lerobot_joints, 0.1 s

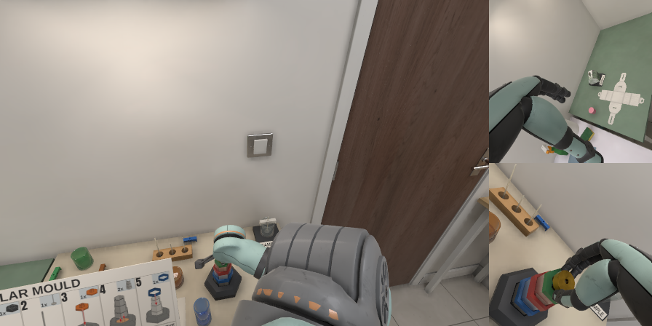R joints -23 24 12 119 27 -89 77, 262 -472 143, 0 1 -100, 59 -81 0, 23, tips 12 21 104, 20 57 105, 6 57 105. L joints -27 93 66 110 134 -110 53, 305 470 597, 0 0 -100, -100 0 0, 81, tips 13 10 103, 18 -89 104, 3 -90 105. Torso joints 435. Base. Head -67 33. Camera 24 -80 787, 32 -77 -55, -92 -39 0
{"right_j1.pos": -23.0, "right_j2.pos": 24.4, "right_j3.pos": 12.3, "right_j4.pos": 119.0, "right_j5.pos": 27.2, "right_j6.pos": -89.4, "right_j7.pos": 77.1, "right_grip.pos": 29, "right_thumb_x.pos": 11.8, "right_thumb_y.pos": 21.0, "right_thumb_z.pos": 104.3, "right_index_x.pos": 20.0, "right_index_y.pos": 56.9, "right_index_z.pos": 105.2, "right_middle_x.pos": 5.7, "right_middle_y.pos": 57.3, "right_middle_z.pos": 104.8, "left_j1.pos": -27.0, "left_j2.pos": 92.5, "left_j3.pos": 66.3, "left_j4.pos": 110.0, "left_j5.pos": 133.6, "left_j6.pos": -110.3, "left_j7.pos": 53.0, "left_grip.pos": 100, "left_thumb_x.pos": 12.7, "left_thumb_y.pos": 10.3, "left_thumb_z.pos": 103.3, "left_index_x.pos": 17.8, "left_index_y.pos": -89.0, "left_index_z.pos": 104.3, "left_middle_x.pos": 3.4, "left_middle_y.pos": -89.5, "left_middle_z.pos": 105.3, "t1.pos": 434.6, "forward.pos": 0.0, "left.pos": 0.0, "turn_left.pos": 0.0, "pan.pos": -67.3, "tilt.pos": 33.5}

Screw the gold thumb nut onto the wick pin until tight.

{"right_j1.pos": -21.0, "right_j2.pos": 20.7, "right_j3.pos": 12.8, "right_j4.pos": 119.1, "right_j5.pos": 23.8, "right_j6.pos": -94.6, "right_j7.pos": 81.7, "right_grip.pos": 28, "right_thumb_x.pos": 11.8, "right_thumb_y.pos": 20.0, "right_thumb_z.pos": 104.3, "right_index_x.pos": 20.0, "right_index_y.pos": 57.9, "right_index_z.pos": 105.2, "right_middle_x.pos": 5.7, "right_middle_y.pos": 58.2, "right_middle_z.pos": 104.8, "left_j1.pos": -27.0, "left_j2.pos": 92.4, "left_j3.pos": 66.5, "left_j4.pos": 110.2, "left_j5.pos": 133.7, "left_j6.pos": -110.6, "left_j7.pos": 53.2, "left_grip.pos": 100, "left_thumb_x.pos": 12.7, "left_thumb_y.pos": 10.3, "left_thumb_z.pos": 103.3, "left_index_x.pos": 17.8, "left_index_y.pos": -89.0, "left_index_z.pos": 104.3, "left_middle_x.pos": 3.4, "left_middle_y.pos": -89.5, "left_middle_z.pos": 105.3, "t1.pos": 434.8, "forward.pos": -0.1, "left.pos": 0.0, "turn_left.pos": 0.0, "pan.pos": -67.2, "tilt.pos": 33.5}
